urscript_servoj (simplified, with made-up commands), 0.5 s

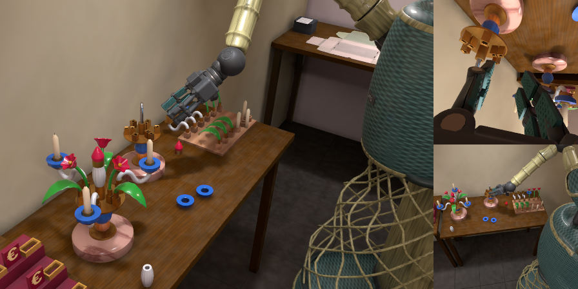R joints 125 19 42 114 -144 -37 -70, 804 42 231, 71 30 -63, -39 92 0, 45. Torso joints 665. Base. Camera 727 1262 885, -4 -85 -53, -100 0 8
servoj([2.1877, 0.3231, 0.7263, 1.9956, -2.5066, -0.6379, -1.2142])
rq_move(153)
set_torso([0.665])
set_base([0.000, 0.000, 0.0000])

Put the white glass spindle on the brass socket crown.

servoj([2.1644, 0.1550, 0.8115, 1.9714, -2.4308, -0.6606, -1.2092])
set_torso([0.664])
set_base([0.000, 0.000, -0.0002])
